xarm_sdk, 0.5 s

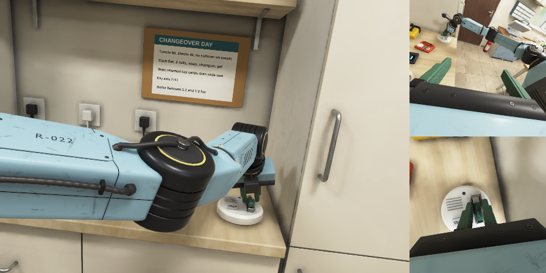R 552 -672 53, 49 -18 -85, 1 -98 21, 21. L 424 -44 343, -27 -91 -31, -96 23 17, 110. Camera -154 -565 390, 97 4 -26, 6 -99 10
right.set_servo_cartesian([552.3, -672.1, 53.0, 166.1, -28.6, 7.3])
right.set_gripper_position(161)
left.set_servo_cartesian([423.6, -44.3, 342.6, 152.0, -69.3, -77.0])
left.set_gripper_position(850)

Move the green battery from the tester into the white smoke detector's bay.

right.set_servo_cartesian([548.8, -675.1, 69.4, 179.4, -33.0, -17.7])
right.set_gripper_position(0)
left.set_servo_cartesian([423.7, -44.4, 342.5, 152.0, -69.3, -77.0])
